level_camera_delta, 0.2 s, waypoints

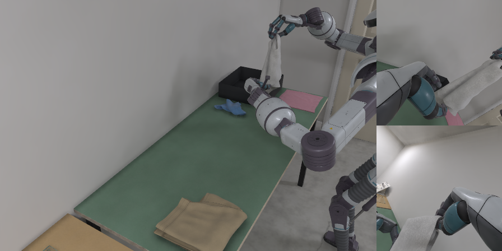R 440 529 1755, -69 71 -15, -69 -71 -14, 0, tips 19 48 152, 31 64 155, 5 61 153. L 381 750 1634, 66 26 71, 73 0 -68, 52, tips 21 -22 153, 30 -94 154, 6 -95 155. Base. Camera 1905, -1 52 85, 100 2 0

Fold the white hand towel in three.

R500494500t506534484i497474487m501492496 L487511493500500500511t500506500i500494500m500494499 B500500500
